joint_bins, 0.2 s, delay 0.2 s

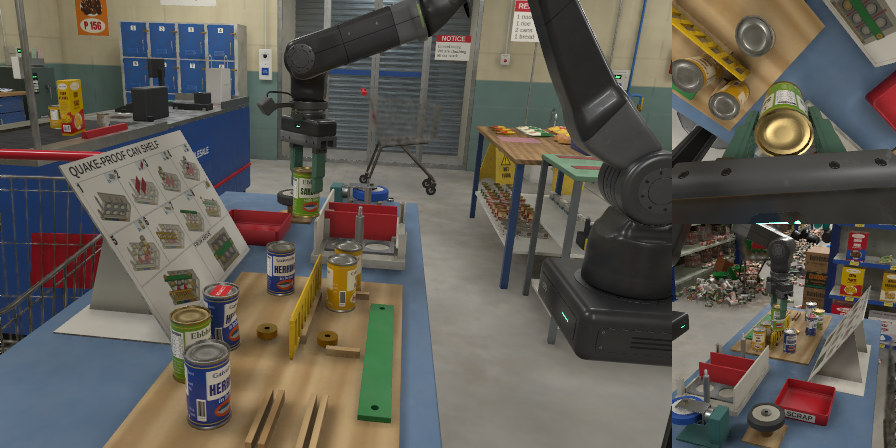R joints 0 43 68 0 69 -47, 638 -64 197, 1 0 -100, 73 -69 0, 52. Torso joints 503. Base. Camera 487 913 419, 9 -95 -29, -99 -11 4

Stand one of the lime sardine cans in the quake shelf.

146 126 134 128 124 93 97 128 128 128 128
